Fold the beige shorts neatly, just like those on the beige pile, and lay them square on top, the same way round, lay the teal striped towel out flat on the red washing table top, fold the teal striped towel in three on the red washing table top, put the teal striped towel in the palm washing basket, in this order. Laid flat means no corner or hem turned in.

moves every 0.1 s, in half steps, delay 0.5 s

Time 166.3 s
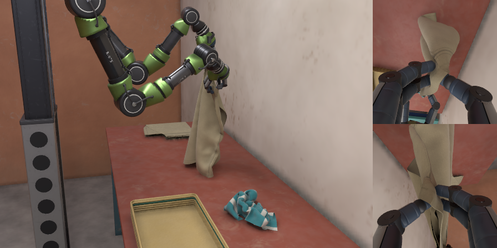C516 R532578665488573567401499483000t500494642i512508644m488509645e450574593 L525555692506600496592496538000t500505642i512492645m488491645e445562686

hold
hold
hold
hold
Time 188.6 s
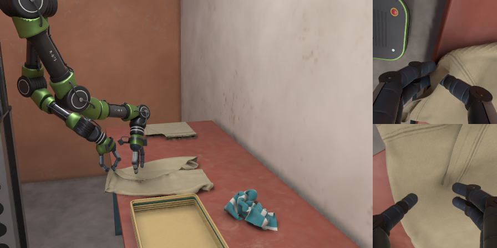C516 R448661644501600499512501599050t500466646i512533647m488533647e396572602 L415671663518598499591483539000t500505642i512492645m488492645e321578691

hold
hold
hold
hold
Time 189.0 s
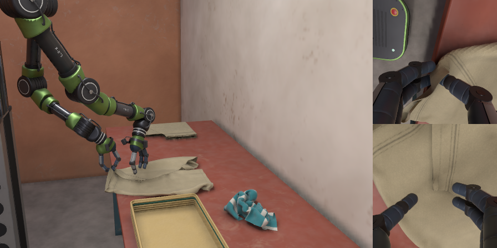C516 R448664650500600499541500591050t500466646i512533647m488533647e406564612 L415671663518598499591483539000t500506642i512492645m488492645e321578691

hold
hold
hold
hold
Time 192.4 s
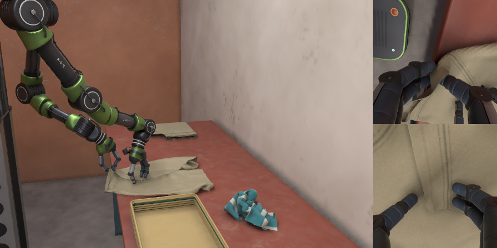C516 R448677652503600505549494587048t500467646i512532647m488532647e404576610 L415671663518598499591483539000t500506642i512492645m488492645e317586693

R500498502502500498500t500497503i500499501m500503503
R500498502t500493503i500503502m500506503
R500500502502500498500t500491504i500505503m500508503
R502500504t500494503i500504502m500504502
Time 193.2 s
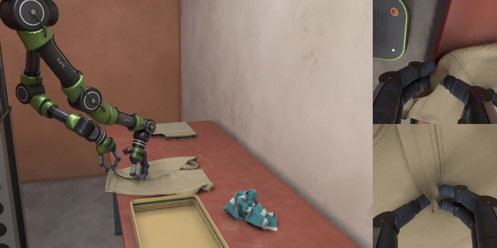C516 R448677654504600508548491587011t500486643i512515645m488514644e404576610 L415671663519598499591483539000t500505642i512492645m488492645e317586693

R500498504t500520491i500484494m500485494
R500498504502500500500i500486495m500487495
R500498504502500500500t500511495i500490496
R502500502t500511495i500490496m500489496
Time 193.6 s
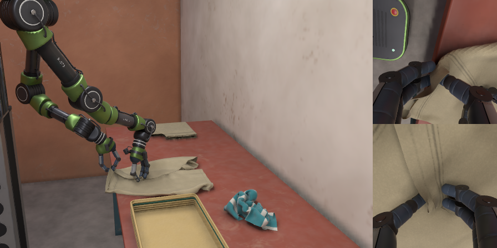C516 R449677655505600509548490587020t500481645i512518646m488517646e405575611 L415671663519598499591483539000t500506642i512492645m488492645e317586693

Ri500490496
R500500500502500500500
Rt500511495m500490496
Rt500512495i500490496m500489496
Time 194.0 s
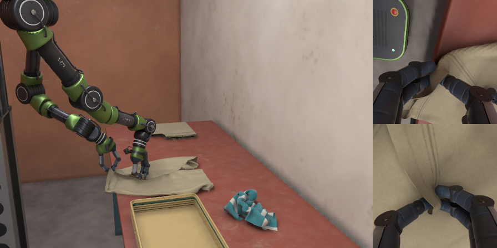C516 R450677656505599509548489587000t500494640i512509643m488509643e405575611 L415671663518598499591483539000t500505642i512492645m488492645e317586693

hold
Rt500513494i500489495
Ri500488495m500488495
hold
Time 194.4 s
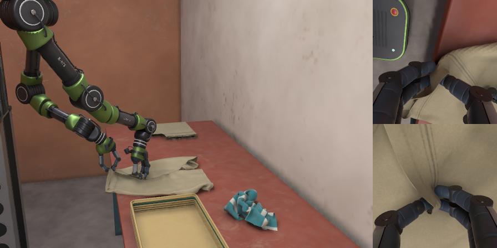C516 R450677656505599510548488587000t500493641i512508644m488508644e406575612 L415671663519598499591483539000t500506642i512492645m488492645e317586693

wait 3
Rt500514494
hold
Rt500514493
Ri500487495m500487495
Ri500487494m500487494
Rt500514493
Rm500487494
hold
R500498498
R499490494502504498500
R497480490504508498500i500487494
R494472485504512498500
R494468481506514495500
R491470477506516495500
R489474471506518495500
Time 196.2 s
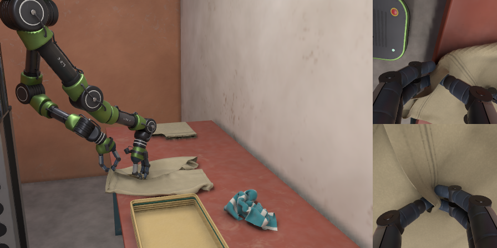C516 R450677656505599511548488587000t500494642i512508645m488508645e405576611 L415671663519598499591483539000t500506642i512492645m488492645e317586693

R486478467506520495500
R482482462504522496500
R477484456504524498500
R472486451504526498500
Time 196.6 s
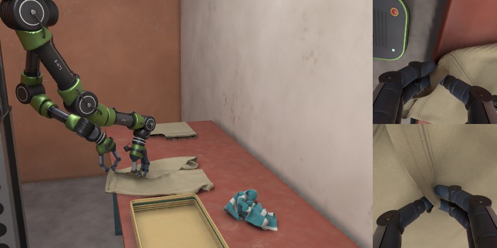C516 R450673654508599513554485583000t500494642i512508645m488508645e400580605 L415671663518598499591483539000t500505642i512492645m488492645e317586693

R470488449504528496500
R466490449504528496500
R463492456504528496500
R461496460504528496500
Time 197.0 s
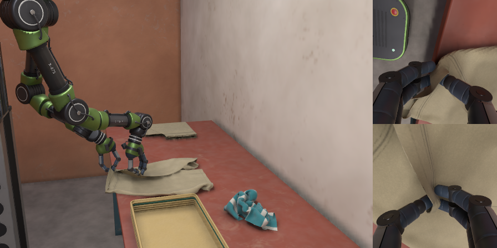C516 R447668648513598514564481574000t500494642i512508645m488508645e391586594 L415671663518598499591483539000t500505642i512492645m488492645e317586693

R462502466504528498500
R460506468502528498500m500486494
R460510470502526498500
R459512472502526498500
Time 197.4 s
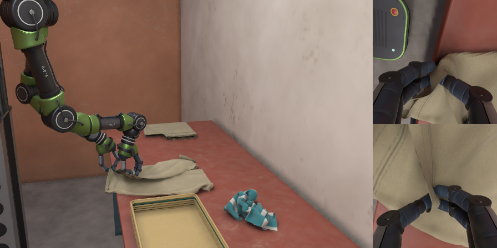C516 R442666639518597514575477562000t500494642i512508645m488508645e382589584 L415671663519598499591483539000t500506642i512492645m488492645e317586693

R459516474502524498500i500487494
R459518478502522498500
R462518482500520498500
R464518484500518498500
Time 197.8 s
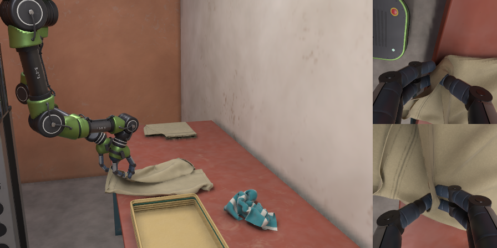C516 R436667634521597513583475549000t500494642i512508645m488508645e377590579 L415671663519598499591483539000t500505642i512492645m488492645e317586693

R470516487500516498500
R473516489500514500500
R483510492
hold
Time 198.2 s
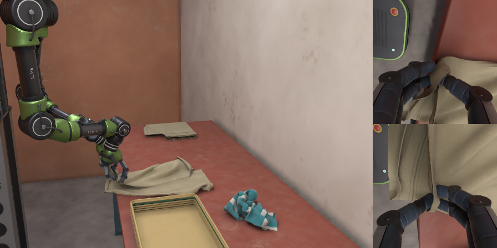C516 R429669630525596510590473536000t500494642i512508645m488508645e370591573 L415671663519598499591483539000t500505642i512492645m488492645e317586693

hold
hold
hold
hold
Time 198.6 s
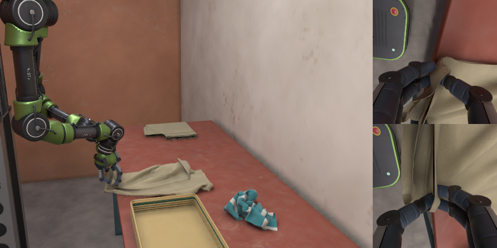C516 R424672628527596507593472526000t500494642i512508645m488508645e367590569 L415671663519598499591483539000t500505642i512492645m488492645e317586693

Rt500509496i500492496m500491496
Rt500498501i500501500m500501500
R498500498t500490503i500507501m500507501
Rt500489504i500508502m500508502
Rt500489503i500508501m500508501
R498500500t500493501i500506501m500506501
Ri500505500m500505500
R498498500i500503500m500503500
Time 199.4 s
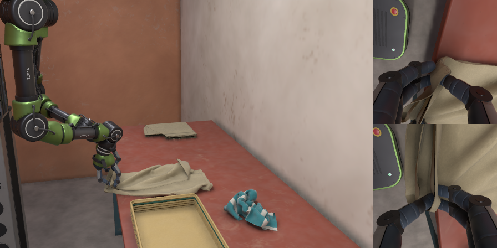C516 R423673627526596507593473524000t500493642i512509645m488508645e366590569 L415671663519598499591483539000t500505642i512492645m488492645e317586693

hold
Rt500496500i500504500m500504500
hold
R498498498
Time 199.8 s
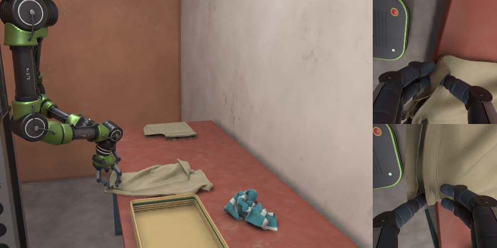C516 R423673627526596507593473524018t500481646i512517646m488517647e366590569 L415671663518598499591483539000t500505642i512492645m488492645e317586693

hold
Rt500496500i500504500m500504500
hold
R498498500
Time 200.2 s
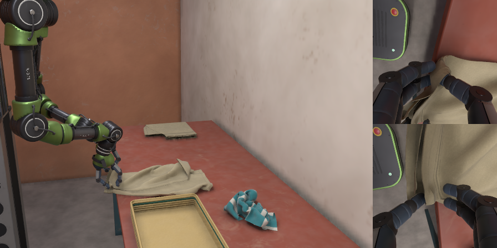C516 R423673627526596507593473525025t500478645i512521647m488521647e366590569 L415671663519598499591483539000t500505642i512492645m488492645e317586693

hold
Rt500496500i500504500m500504500
R496488496502498496500
R491478495503498494500t500496500m500504500
R489472493503496492500t500495500i500505500m500505500
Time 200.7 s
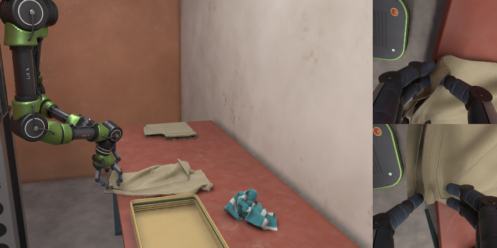C516 R422673627526596507593473525034t500474646i512525647m488525647e366590569 L415671663519598499591483539000t500505642i512492645m488492645e317586693

R491470493503496492500
R491470493501496492500i500503500
R491470495501496492500t500499500
R491470495501496492500
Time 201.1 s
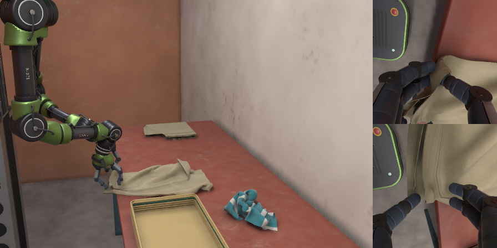C516 R422671627528596508592471525043t500469646i512529647m488529647e364590567 L415671663518598499591483539000t500505642i512492645m488492645e317586693

R493472493503494494500
R505476487502486496500
R518480484498476500500
R528482481496470502500
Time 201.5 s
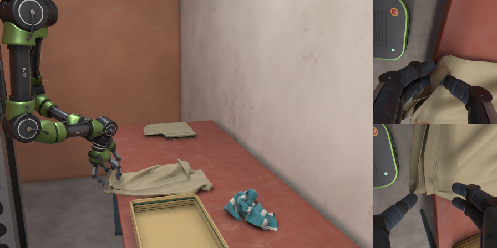C516 R421666626533594510590466527050t500466646i512533647m488533647e361590563 L415671663519598499591483539000t500505642i512492645m488492645e317586693

R530484479496466504500
R532484478496466504500
R532484478494466505500
R534484478494468505500
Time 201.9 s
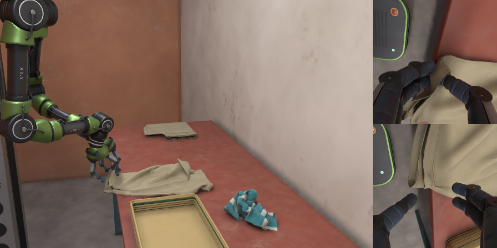C516 R421661624535593513587463532050t500466646i512533647m488533647e359589561 L415671663519598499591483539000t500505642i512492645m488492645e317586693

R532484478494468505500
R534484478494466503500
R534484478494466503500
R534486478496466502500
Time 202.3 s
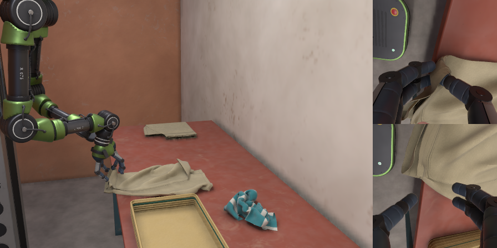C516 R427658620528594518578467552050t500466646i512533647m488533647e360590564 L415671663519598499591483539000t500505642i512492645m488492645e317586693

R536486478496468504500
R536488476496466504500
R536486478494466503500
R536486478494466503500
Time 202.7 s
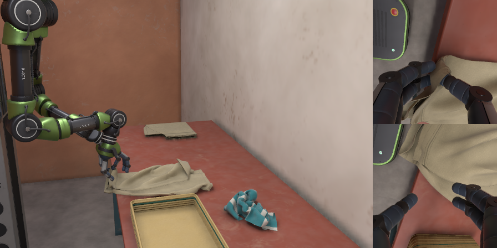C516 R432656617522595520568470567050t500466646i512533647m488533647e362590567 L415671663519598499591483539000t500505642i512492645m488492645e317586693

R534484478494468503500
R536484476494468503500
R536484476492468501500
R538486478492466499500
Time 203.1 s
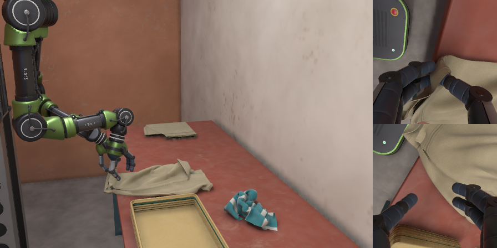C516 R440653612514596523551473582050t500466646i512533647m488533647e366590571 L415671663519598499591483539000t500505642i512492645m488492645e317586693

R538486478492466499500
R538486478492466499500
R537486476492468499500
R538486478494468499500
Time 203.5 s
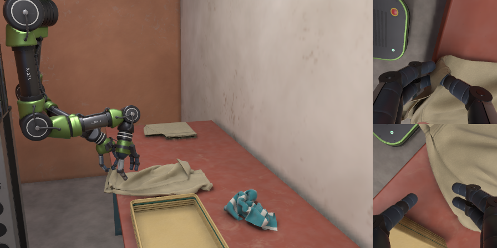C516 R446651608508597521533477591050t500466646i512533647m488533647e371591573 L415671663519598499591483539000t500505642i512492645m488492645e317586693

R540486477494468499500
R539488475492466499500
R539488475492466499500
R539488475492466499500
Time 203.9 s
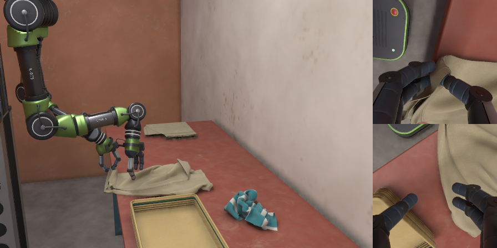C516 R452649605504598518516481597050t500466646i512533647m488533647e374590575 L415671663518598499591483539000t500505642i512492645m488492645e317586693

R539488475494468499500
R539486475494468499500
R539486475492468499500
R541488475492466499500
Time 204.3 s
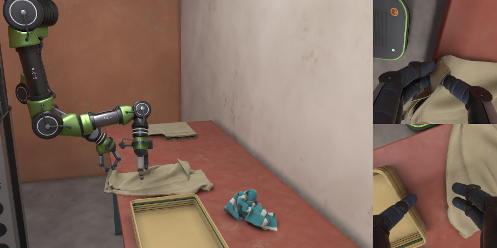C516 R461646600500599514492486599050t500466646i512533647m488533647e379590577 L415671663518598499591483539000t500505642i512492645m488492645e317586693

R540488477494468499500
R526492483496478498500
hold
R502498498
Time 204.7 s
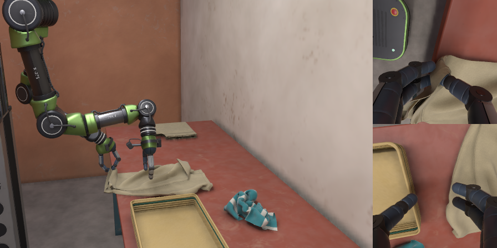C516 R467644596498599511475489596050t500466646i512533647m488533647e382590578 L415671663518598499591483539000t500505642i512492645m488492645e317586693

hold
hold
hold
hold
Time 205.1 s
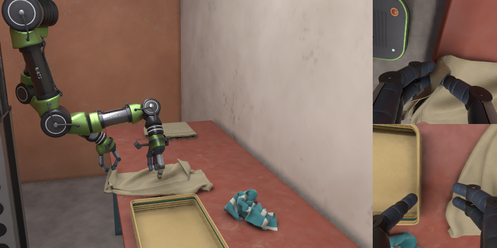C516 R474643592497600506458493591050t500466646i512533647m488533647e386589578 L415671663518598499591483539000t500505642i512492645m488492645e317586693

R498500502
hold
R498498502
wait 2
L500498498
B500500502
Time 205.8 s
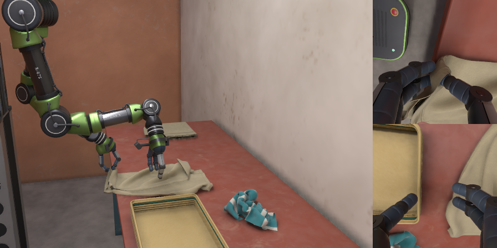C516 R474643593497600506458493591050t500466646i512533647m488533647e386589578 L415671663518598499591483539000t500505642i512492645m488492645e317586693

L501498494500502500500 B500500505
L501500492 B500499507
L503500490500504500500 B500499509
L505500487500506500500 B501499511
L506498485500506500500 B501499513
L506498483500508500500 B501499515
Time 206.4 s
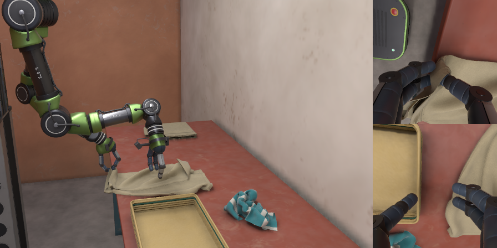C516 R474643593497600506458493590050t500466646i512533647m488533647e386589579 L415671663518598499590483539000t500505642i512492645m488492645e317586693

L508498479500508500500 B500499517
L507500477500508500500 B501499519
L507500477500510500500 B501499520
L509500477500510500500 B501498521
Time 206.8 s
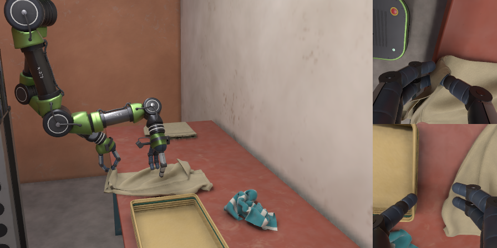C516 R475643597497600506455493589050t500466646i512533647m488533647e388589580 L415671663518598499590483539000t500505642i512492645m488492645e317587691

L511498475500510500500 B501498522
L511498473500510500500 B501498522
L511498473500512500500 B501499523
L509500473500512500500 B501499523
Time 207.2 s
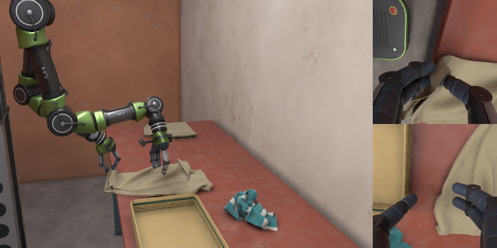C516 R477643604497600506450493587050t500466646i512533647m488533647e391589583 L415671663518598500590483540000t500505642i512492645m488492645e315587690

L509498473500512500500 B501498523
L511498473500510500500 B501498523
L511498473500510500500 B501498523
L511500475498510500500 B501499522
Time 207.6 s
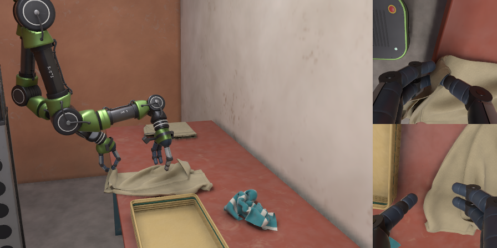C516 R478643613496600506445493583050t500466646i512533647m488533647e394589586 L415671663518598500590483540000t500505642i512492645m488492645e314588687

L509500477498510500500 B500499521
L509498477500510500500 B500499519
L507498477500510500500 B501498518
L508498479500508500500 B501498517
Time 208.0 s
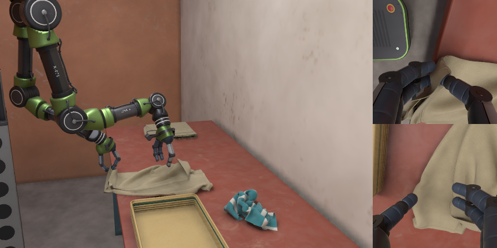C516 R479643621496600506440493579050t500466646i512533647m488533647e396589588 L414671664518598500590483540000t500505642i512492645m488492645e313588685

L506500481500508500500 B501499515
L506500483500506500500 B501499513
L505500487500506500500 B500499511
L503498490 B500500509
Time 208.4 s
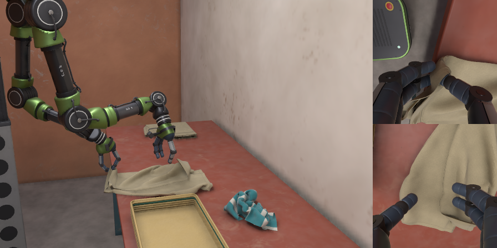C516 R479643630495600505435493575050t500466646i512533647m488533647e399589592 L414671664518598499590484540000t500505642i512492645m488492645e312589683

L501498490500504498500 B500500507
B500499505
hold
L500498498
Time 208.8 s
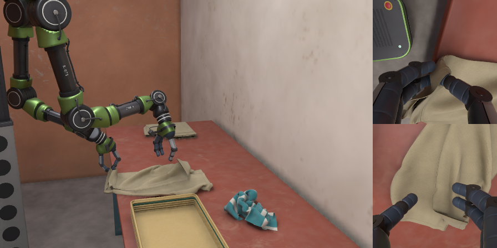C516 R479643636495600505431493572050t500466646i512533647m488533647e401589594 L415671663518598500590484540000t500505642i512492645m488492645e311589681

hold
hold
hold
hold
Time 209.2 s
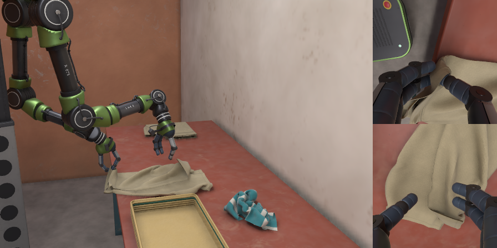C516 R479643639495600505429493571050t500466646i512533647m488533647e401589595 L414671663519598499590483539000t500505642i512492645m488492645e311589680

hold
R509498495500496500500
R523496493500490498500
R537494490500484498500
R545494487500480498500
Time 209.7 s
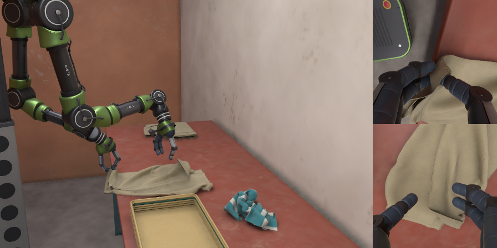C516 R479643639495600505429493571050t500466646i512533647m488533647e401589595 L415671663519598499590483539000t500505642i512492645m488492645e311589680

R553494484498476498500
R558492483498474496500
R564492483500472496500
R566492480500470496500
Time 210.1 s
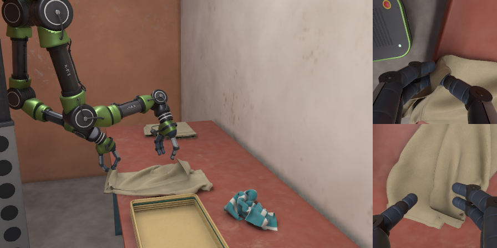C516 R483642638495600505426493567050t500466646i512533647m488533647e403589596 L415671663519598499590483539000t500505642i512492645m488492645e311589680

R568490480500470496500
R570490478500470496500
R570490480499470494500
R570492480499468494500
